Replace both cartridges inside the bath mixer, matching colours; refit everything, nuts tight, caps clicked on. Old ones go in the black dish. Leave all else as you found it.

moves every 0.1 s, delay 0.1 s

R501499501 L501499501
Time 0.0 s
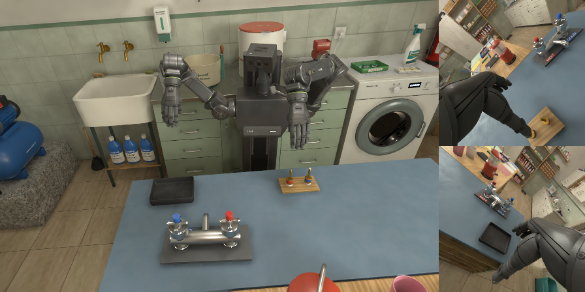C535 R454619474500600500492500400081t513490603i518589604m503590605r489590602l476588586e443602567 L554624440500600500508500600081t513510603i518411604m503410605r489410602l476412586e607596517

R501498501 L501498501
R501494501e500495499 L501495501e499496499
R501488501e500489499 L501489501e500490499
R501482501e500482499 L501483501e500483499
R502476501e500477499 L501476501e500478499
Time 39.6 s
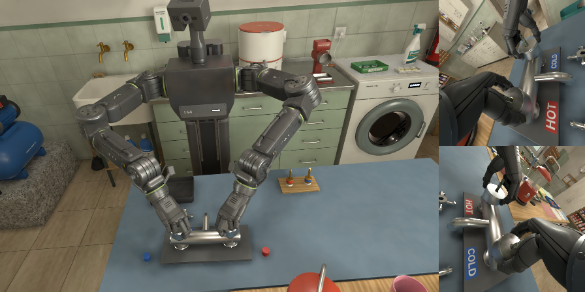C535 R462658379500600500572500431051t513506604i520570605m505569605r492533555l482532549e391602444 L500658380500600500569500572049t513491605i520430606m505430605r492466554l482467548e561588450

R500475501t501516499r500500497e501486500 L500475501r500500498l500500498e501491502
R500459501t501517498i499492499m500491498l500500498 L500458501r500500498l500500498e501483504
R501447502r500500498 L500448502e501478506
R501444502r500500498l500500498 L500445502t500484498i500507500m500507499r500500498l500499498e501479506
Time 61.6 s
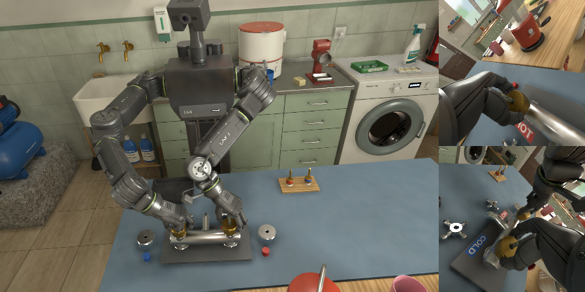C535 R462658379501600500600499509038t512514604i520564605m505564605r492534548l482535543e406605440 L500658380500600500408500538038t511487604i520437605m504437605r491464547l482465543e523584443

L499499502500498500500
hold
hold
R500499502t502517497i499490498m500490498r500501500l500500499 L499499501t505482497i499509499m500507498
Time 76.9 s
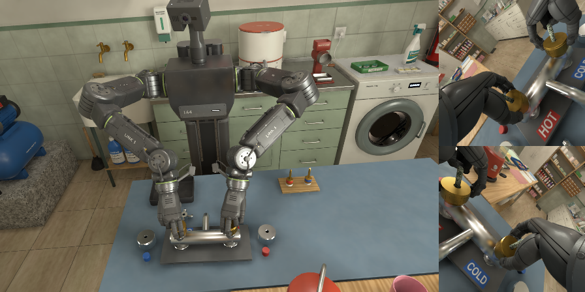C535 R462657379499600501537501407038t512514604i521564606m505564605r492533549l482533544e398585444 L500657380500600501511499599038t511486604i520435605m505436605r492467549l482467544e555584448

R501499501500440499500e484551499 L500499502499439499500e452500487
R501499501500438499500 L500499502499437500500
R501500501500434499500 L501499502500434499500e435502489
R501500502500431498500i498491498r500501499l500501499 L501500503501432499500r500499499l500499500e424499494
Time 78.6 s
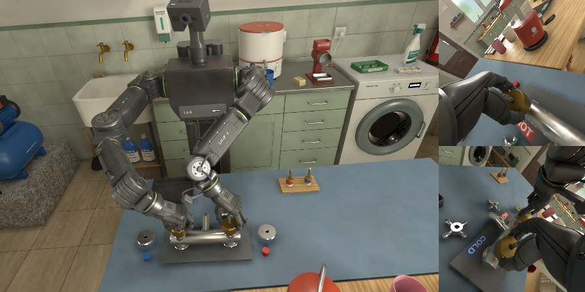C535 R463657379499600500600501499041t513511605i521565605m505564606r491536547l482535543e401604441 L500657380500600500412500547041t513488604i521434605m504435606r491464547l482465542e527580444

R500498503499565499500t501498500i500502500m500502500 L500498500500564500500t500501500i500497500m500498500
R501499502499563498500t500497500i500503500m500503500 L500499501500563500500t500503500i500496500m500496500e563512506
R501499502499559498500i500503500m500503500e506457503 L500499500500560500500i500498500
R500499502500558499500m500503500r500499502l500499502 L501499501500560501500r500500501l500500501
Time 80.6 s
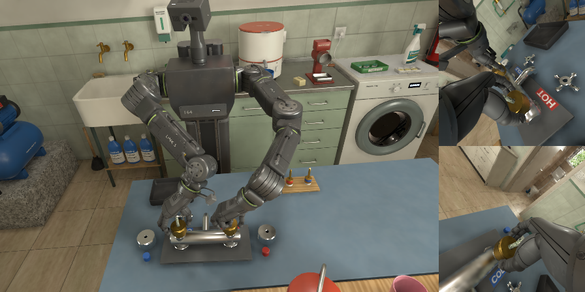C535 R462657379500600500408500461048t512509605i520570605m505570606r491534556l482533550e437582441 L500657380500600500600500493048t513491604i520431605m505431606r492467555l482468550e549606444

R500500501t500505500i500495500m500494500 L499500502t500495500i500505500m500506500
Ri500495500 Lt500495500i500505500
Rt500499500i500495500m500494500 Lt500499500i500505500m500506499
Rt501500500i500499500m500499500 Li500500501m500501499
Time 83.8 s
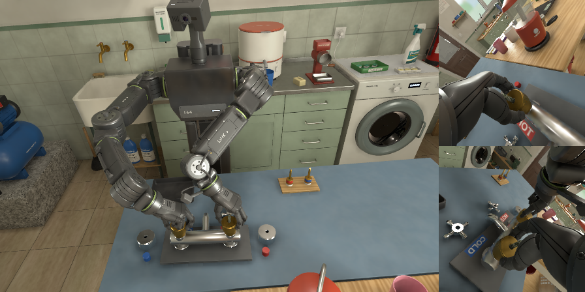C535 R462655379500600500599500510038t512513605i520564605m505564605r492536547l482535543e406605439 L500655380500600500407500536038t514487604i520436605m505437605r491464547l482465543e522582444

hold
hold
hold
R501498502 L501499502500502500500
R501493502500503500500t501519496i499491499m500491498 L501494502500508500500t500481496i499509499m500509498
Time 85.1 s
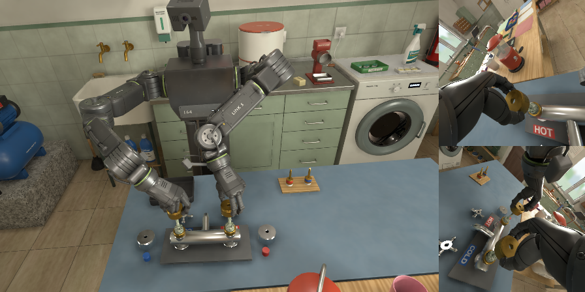C535 R462637380500600500598500481039t512513604i521564605m506564606r492536547l482535543e394592444 L501637382501600500449500586038t513487604i521436605m505436605r491464547l482465543e546567451

R472522530500518499500 L529520531500540500500e571518519
R469535534500518499500 L530534534501540500500e573533520
R469541534500518500500 L530541534501541501500i498507499e567540522
R470545533501518500500 L529546532501541501500e560545524
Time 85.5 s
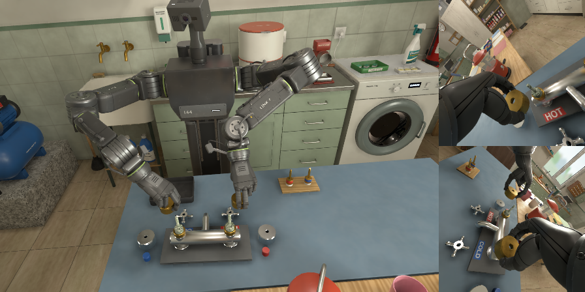C535 R452644389500600499592500461039t512513604i521565605m506564606r492536547l482535543e379592452 L510644391501600500494500600038t513487604i521436605m505436605r491464547l482465543e569575458

R471546532501517500500 L529548530500541500500e550543525
R473547530501517500500 L526549528500540500500e541542524
R476545527500517500500 L523547525500540500500e532539522
R481541521500516500500 L517543519500536500500e521534515
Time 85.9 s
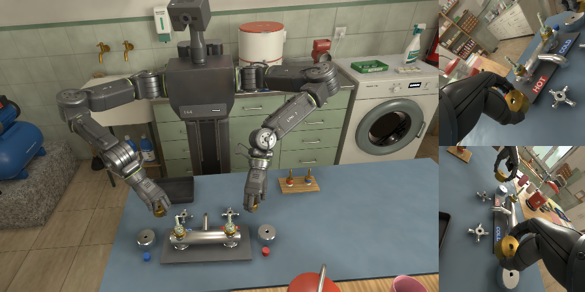C535 R444658398500600500584500445039t512513604i521565605m506564606r492536547l482535543e371593458 L518658400501600500535500594039t513487604i520436605m505436605r491464547l482465543e582586465

R487537515500514500500 L512537513500531500500e510526507
R493529509501510500500 L506529507500521500500e502516500
R497523504 L503522503
R499515502t502514498 L501515501
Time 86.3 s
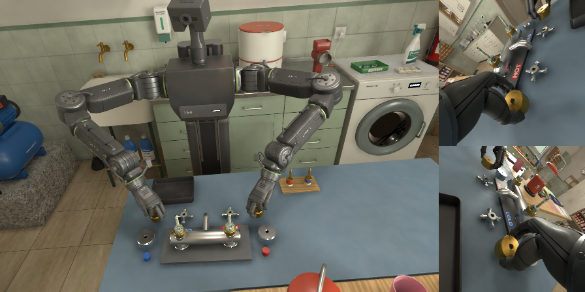C535 R438672403500600500573500431039t512513604i521565605m506564606r492536547l482535543e368598461 L523672405500600500568500573039t513487604i520436605m505436605r491464547l482465543e587596469

R500510501 L500510501
hold
hold
hold
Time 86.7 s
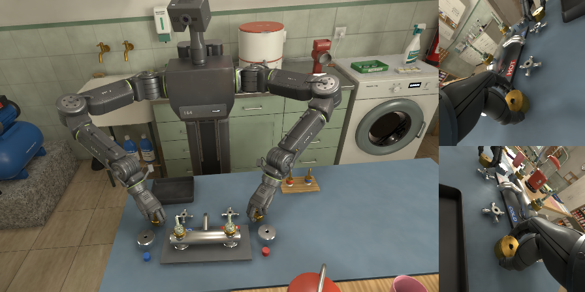C535 R438676403500600501572500430039t513513604i521565605m506564606r492536547l482535543e368599461 L523675405500600500569500572039t513487604i520436605m505436605r491464547l482465543e587597468

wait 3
R500499501 L499500501
hold
hold
L500499501
R500499501
hold
hold
R500500501t501507499i499496499m500496499 L500500501t501492499i500504499m500503499
Rt499500500i500499500m500499500 Lt499500500i500501500m500501500
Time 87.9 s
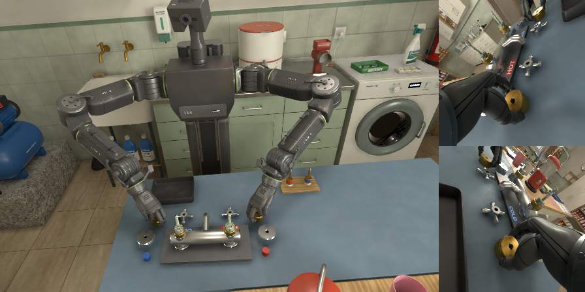C535 R438676403500600501572500431039t513513604i521565605m506564606r492536547l482535543e368599461 L523676405500600500569500572039t513487604i520436605m505436605r491464547l482465543e586597468

Rt500499500i500501500m500501500 Lt500501500i500499500m500499500
R500498501t500499500i500502500m500502500 L500498501t500502500i500498500m500498500
R500492501t500499500i500503500m500503500 L500496502t500502500i500498500m500498500
R500484501t500498500i500503500m500503500 L500492501t500502500i500497500m500497500
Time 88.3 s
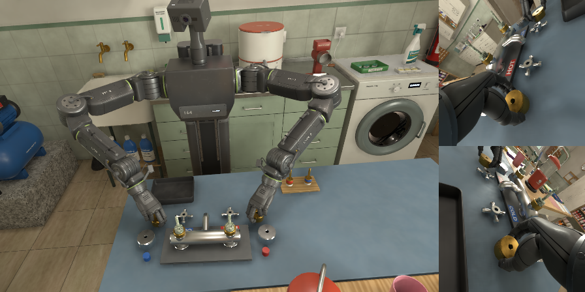C535 R438675403500600500572500431044t513510604i520567605m506566606r492536547l482535543e368599461 L523675405500600500569500572043t512490605i520434605m505434606r491464547l482465543e586597468

R501471501t500496500i500504500m500506500r500500502l500499503 L500486501500499500500t500504500i500495500m500495500r500501503l500500501
R504459500t500497500r500499503e499481503 L500479500500498500500t500503500l501502503
R516452495r500498506l501498503e506477496 L502470498500496500500t500501500r500502504l501502504
R529451490l501499504e517476486 L503464496500494500500r500501504l500501502
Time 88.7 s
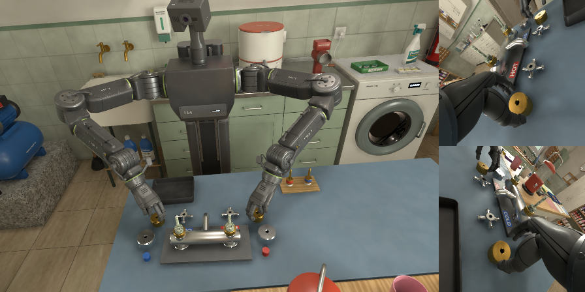C535 R439666403500600500572500430051t512507604i520570605m506571606r492535549l482534545e367596462 L523671405500600500568500573051t512493605i520429605m505430605r491465550l482466545e587596469

R542458484m500500499r500500503e530479475 L506460493500493500500r500500503l500500501
R550465481r500500502e537482471 L508460490500492500500r500499503l500500501
R555472479r500500502l500500502e543485469 L510459486500492500500r500500502
R558476478e548489469 L511460484500492500500r500500502l500500501
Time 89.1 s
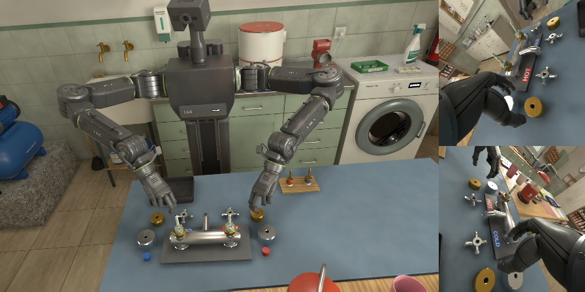C535 R452652398500600501572501431052t512507604i520571605m506571605r492534554l482533549e375588456 L525658402500600500562500578051t512492605i520429605m505429605r491466554l482467547e588590471

R559479478e552492470 L512461483500492500500l500500501
R560482478e554495473 L512464482500493500500r500500501l500500501
R560484478e557498475 L512466482500493500500l501500501
R560487478e558500479 L512470483499493500500l501500501
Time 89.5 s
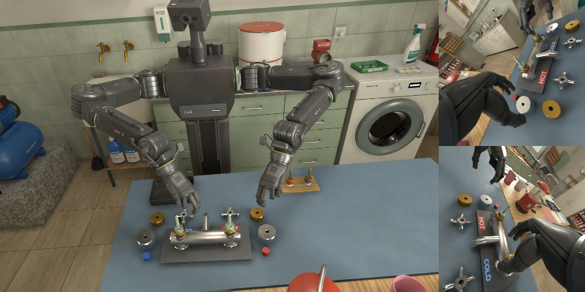C535 R472646390500600501572501431052t512507604i520571605m506571605r492534555l482533550e391585446 L529646396500600500555500584051t512492605i520429605m505429605r491466555l482467548e588586472

R557489478 L511474485499492500500
R552490480 L509478486499492500500l500500501
R544492483 L507482489500492500500
R535494487 L505486491500493500500
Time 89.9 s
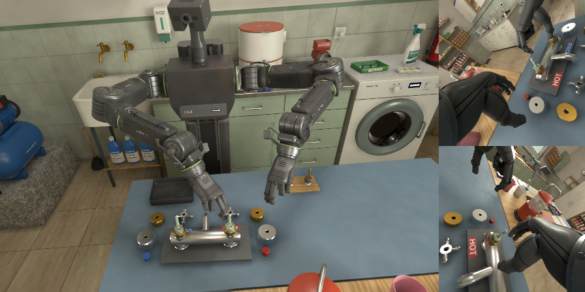C535 R493641382499600501572501431052t512507604i520571605m506571605r492534555l482533550e414586440 L533637390500600500546500589051t512492605i520429605m505429605r491466555l482467550e587582472

R525496491 L503490494500494500500
R516497494 L502493496500495499500
hold
hold
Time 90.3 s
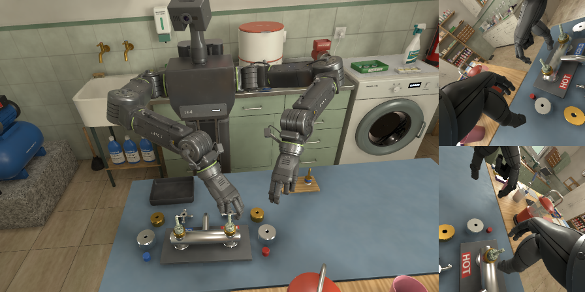C535 R500640380500600501572501431052t512507604i520571605m506571605r492534555l482533550e423588439 L535634388500600500541500591051t512492605i520429605m505429605r491466555l482467550e586581471

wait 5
R498499501 L498499501
hold
hold
hold
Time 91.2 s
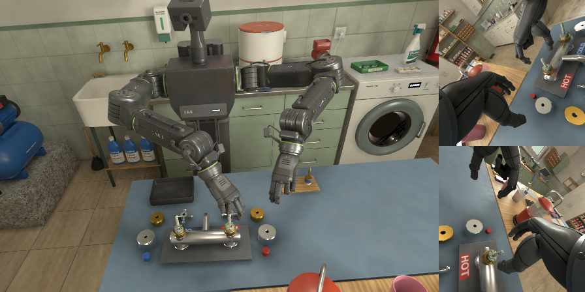C535 R500640379500600501572500431052t512507604i520571605m506571605r492534555l482533550e422588439 L535634388500600500541500591051t512492605i520429605m505429605r491466555l482467550e586581471

L499499502
hold
R499501501t500503500i499497500m500498500
R499505502t500505500i499495500m500495500
R499512502t500505500i500495500
R499524502t500505500i500495500m500495500
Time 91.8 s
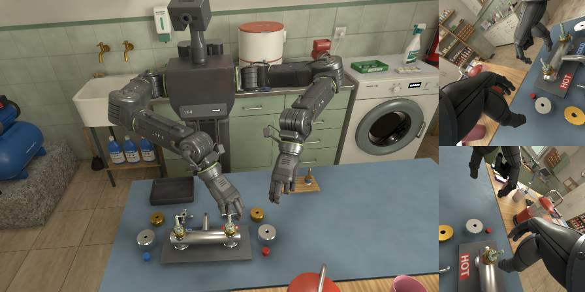C535 R500641379500600500572500431045t513510604i520567605m506568605r492534555l482533550e422588439 L535634388500600500541500591051t512492605i520429605m505429605r491466555l482467550e586581471

R499533501t500504500i500495500m500495500e504516498
R498536501499500500500t500504500i500495500m500495500
R499533501t500504500i500495500m500496500
R499524502t500504500i500495500m500496500
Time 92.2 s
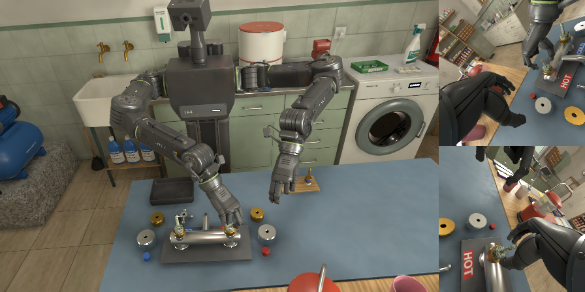C535 R500652379500600500572500431034t513515605i520561605m506562605r492534555l482533550e423592438 L535634388500600500541500591051t512492605i520429605m505429605r491466555l482467550e586581471

R499515502t500504500i500495500m500496500
R499508502t500504500i500495500m500496500
Rt500505500i500495500m500496500
R499501501t499500500i500495500m500496500
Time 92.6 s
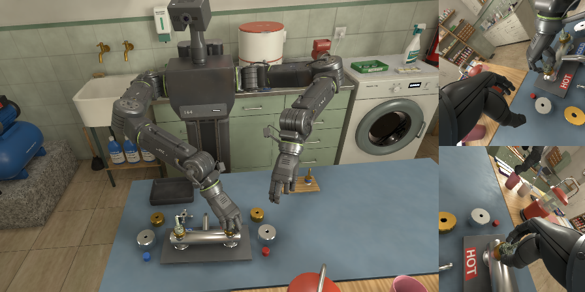C535 R500657379500600500572500431024t513519605i520554605m506557605r492534555l482533550e423596438 L535634388501600500541500591051t512492605i520429605m505429605r491466555l482467550e586581471

Rt500499500i500497500m500496500
Ri500500499m500496501
Ri500501500m500496501
Rm500497500
Rt501513497i499494498m499496497l500500499
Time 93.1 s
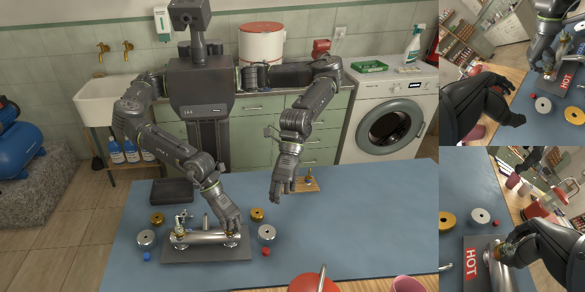C535 R500658379500600500572500431023t513518605i520554605m506552606r492534555l482533550e424596438 L535634388500600500541500591051t512492605i520429605m505429605r491466555l482467550e586581471

Rt502521494i498489496m499492495r500500497l500500498
Rt501519495i499491497l501500498
Rt502520494i498490497m500492496l501500498 L499499501
R499499501m500492497r500500498l501500498
R499498501r500500498l500500498
R499496501r500500498l500500498
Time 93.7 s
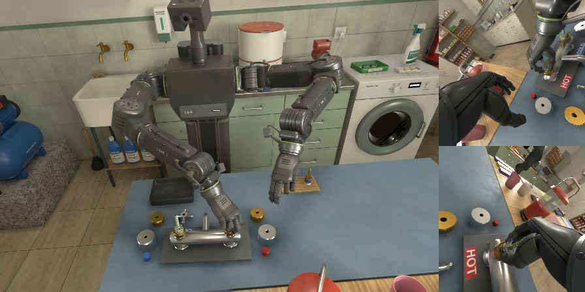C535 R500658379500600500572500431019t512521604i520552605m505551605r492534551l483533547e424596438 L535634388500600500541500591051t512492605i520429605m505429605r491466555l482467550e586581471

R499491501
R499483501r500500498l500500498
R497474503t502522493i499488496m500490496
R495467507t502524492i498487495m500489495r499501498l500501498
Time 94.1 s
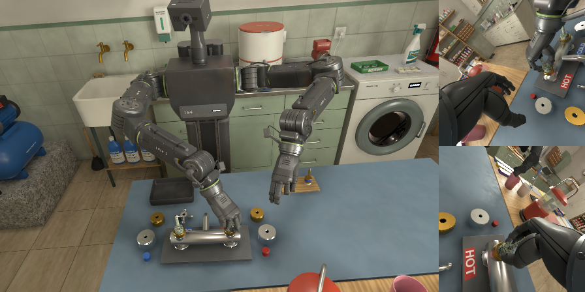C535 R500654379500600500572500431018t512521604i520553605m505552605r492534549l482533544e423594438 L535634388500600500541500591051t512492605i520429605m505429605r491466555l482467550e586581471

R486467515500499499500t503527490i498485494m499488494e479479504
R473477526m499488494e465478506
R460489537500498500500r500501499l500501499e450477511
R452498545i497486495e443481515
